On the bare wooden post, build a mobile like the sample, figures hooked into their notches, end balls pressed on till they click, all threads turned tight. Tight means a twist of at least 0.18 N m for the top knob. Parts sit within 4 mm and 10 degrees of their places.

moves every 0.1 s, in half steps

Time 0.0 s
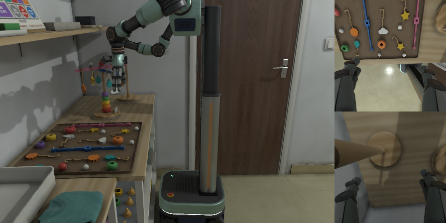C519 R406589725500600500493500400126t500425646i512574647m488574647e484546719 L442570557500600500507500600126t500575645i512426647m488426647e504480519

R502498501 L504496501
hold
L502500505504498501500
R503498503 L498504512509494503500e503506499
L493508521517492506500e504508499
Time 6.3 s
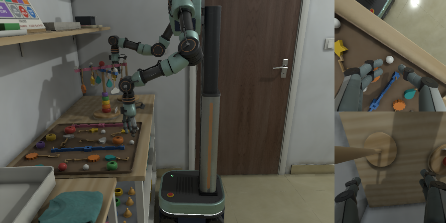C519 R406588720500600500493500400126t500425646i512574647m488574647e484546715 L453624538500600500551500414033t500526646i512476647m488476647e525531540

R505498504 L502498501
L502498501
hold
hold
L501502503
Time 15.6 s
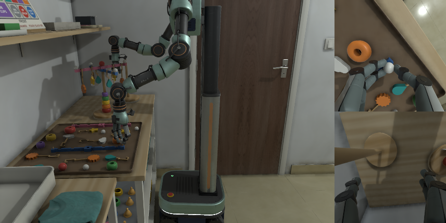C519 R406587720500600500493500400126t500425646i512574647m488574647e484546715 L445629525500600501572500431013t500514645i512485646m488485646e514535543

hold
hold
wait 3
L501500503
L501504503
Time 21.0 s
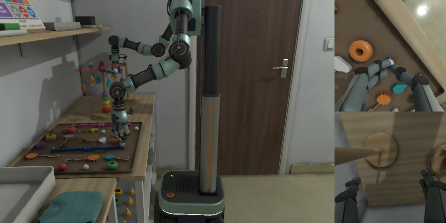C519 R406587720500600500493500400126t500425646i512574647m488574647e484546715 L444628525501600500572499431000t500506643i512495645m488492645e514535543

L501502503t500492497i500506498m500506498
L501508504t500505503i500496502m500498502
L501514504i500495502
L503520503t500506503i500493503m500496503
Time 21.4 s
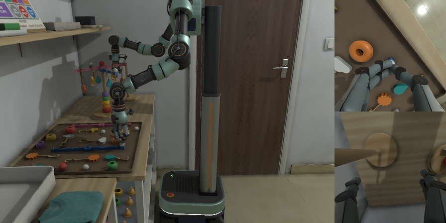C519 R407587720500600500493500400126t500425646i512574647m488574647e484546715 L444629526500600500572500430000t500508645i512497644m488495644e513536544

L504522501i500492504m500494504
L504526501t500504501i500490504m500493504
Li500488505m500491504
R498498495 L506526500i500486506m500490505
L506526500503500499500t500503502i500485507m500489506
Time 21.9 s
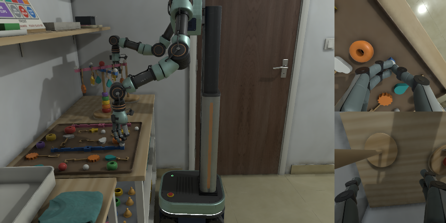C519 R407588721500600500493500400126t500425646i512574647m488574647e484546715 L444629526500600499572499430000t500510645i512498643m488496643e512537545

Lt500502501i500488506m500490505
Lt500496499i500495503m500496503
L506524500t500494498i500498502m500499502
L506518500503498499500t500496499i500497502m500497502
L506510500
L506500500503498497500
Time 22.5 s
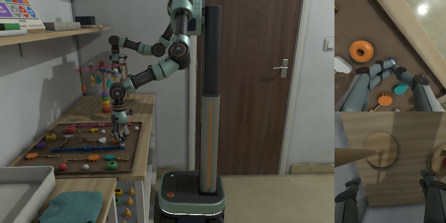C519 R407588720500600500493500400126t500425646i512574647m488574647e484546715 L444629526500600500572500430000t500509645i512497643m488496643e513536544

L506494500m500498502
L504494501t500497499m500500501
Lt500496498i500500501m500501500
Lt500500501i500498501m500499501
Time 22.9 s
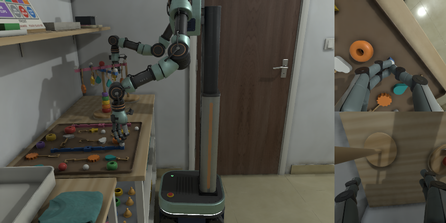C519 R406587720500600500493500400126t500425646i512574647m488574647e484546715 L444628526501600501572500431000t500506644i512495645m488494645e513536543

L503496503t500501501i500498501
Lt500505502i500496502m500496502
Lt500504501
L502496501t500506501i500494501m500494501
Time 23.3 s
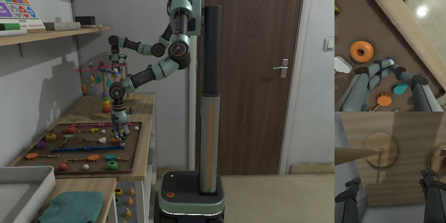C519 R406587720500600500493500400126t500425646i512574647m488574647e484546715 L444628526501600501572500431000t500509645i512492647m488492646e513536543

L502488501499500502500t500513500i500487500m500487500
L501480503t500515500i500484500m500485500
L497470516499498497500i500488500
L486466533502496494500
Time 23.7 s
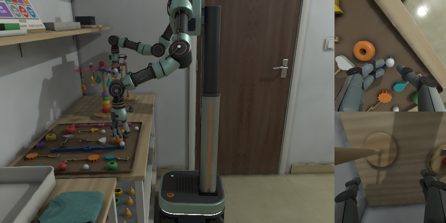C519 R407587720500600500493500400126t500425646i512574647m488574647e484546715 L444625527502600501573499431029t500524646i512478647m488478647e514534542

L466474560505494493500
L449486584505492493500
L437494596503492497500
L430498598501490503500
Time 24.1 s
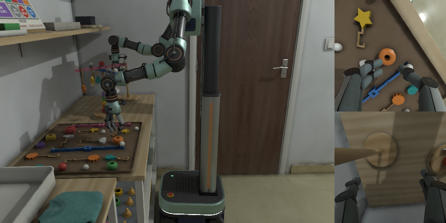C519 R406587720500600500493500400126t500425646i512574647m488574647e484546715 L434621542505600504576498435033t500526646i512476647m488476647e507541551

L426500597498488506500
L425502594495484509500
L430506592495482509500
L440512587496480505500
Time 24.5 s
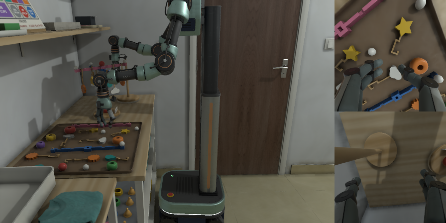C519 R406587720500600500493500400126t500425646i512574647m488574647e484546715 L417623562500600502583501444033t500526646i512476647m488475647e495548568

L460510566496484501500
L476506545496490501500
L490502522
hold
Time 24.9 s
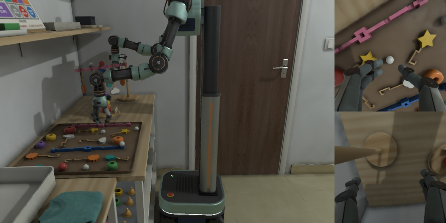C519 R406588720500600500493500400126t500425646i512574647m488574647e484546715 L410625573500600499587500451033t500526646i512476647m488475647e489550578

hold
hold
L503502499500498500500
L502510501
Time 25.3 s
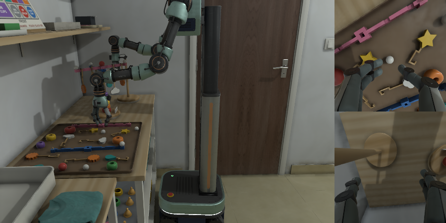C519 R407587720500600500493500400126t500425646i512574647m488574647e484546715 L411625572500600499587500451033t500526646i512476647m488475647e489550578

L502520501502500501500
L502528501
L503532499
L503532499
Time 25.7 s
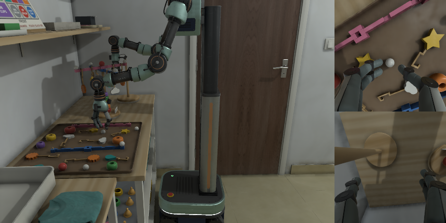C519 R406587720500600500493500400126t500425646i512574647m488574647e484546715 L410630572500600500587500451033t500526646i512476647m488475647e487549579

L502526501
L502522501
L504516501
L504508501
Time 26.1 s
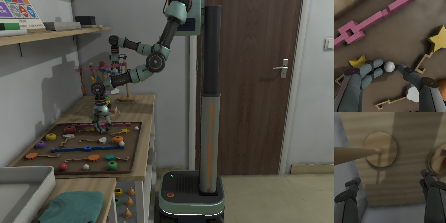C519 R406587720500600500493500400126t500425646i512574647m488574647e484546715 L411636572500600500587500451033t500526646i512476647m488475647e485549580

hold
hold
L502498501t500496500i500504500m500505500
Lt500490500i500505500
Lt500495500i500505500m500505500
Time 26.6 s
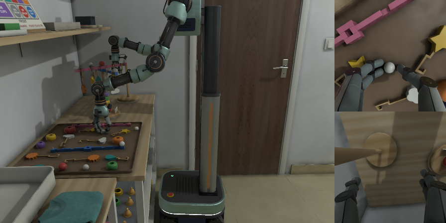C519 R406587720500600500493500400126t500425646i512574647m488574647e484546715 L411637572500600500587500451026t500522646i512478647m488479647e485548580

Lt500495500i500505500m500505500
Lt500496500i500505500m500505500
Lt500498500i500501500m500501500
Lt500494498i500504499m500504499
